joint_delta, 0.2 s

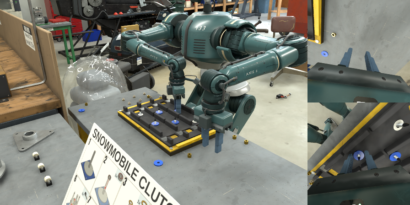R joints 89 -6 -103 101 86 -78 -46, 291 108 42, 0 0 -100, 45 89 1, 35. L joints 112 74 -121 87 96 -81 18, 443 489 102, 0 1 -100, -12 99 1, 39. Torso joints 310. Base. Camera 979 1039 585, -48 -78 -40, -84 54 -5

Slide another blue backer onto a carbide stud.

R500500499500499501500511 B500500500
